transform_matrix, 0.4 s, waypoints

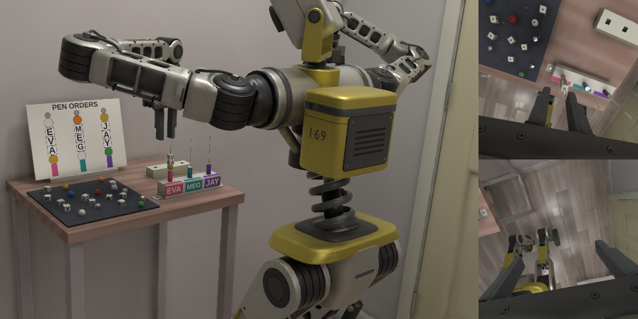R 278 -275 271, 0 0 -100, 0 -100 0, 110. L 374 170 162, 0 0 -100, 16 -99 0, 25. Base. Camera -796 860 501, 75 -60 -28, -61 -79 6
right matrix: 1.000 0.000 0.000 0.278 0.000 -1.000 0.001 -0.275 0.000 -0.001 -1.000 0.271; gripper: 0.110
left matrix: 0.987 0.161 0.004 0.374 0.161 -0.987 0.001 0.170 0.004 0.000 -1.000 0.162; gripper: 0.025
base: 0.000 0.000 0.000

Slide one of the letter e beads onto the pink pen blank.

right matrix: 1.000 0.000 -0.001 0.278 0.000 -1.000 0.000 -0.275 -0.001 0.000 -1.000 0.271
left matrix: 0.905 0.425 0.001 0.399 0.425 -0.905 0.006 0.272 0.004 -0.005 -1.000 0.048
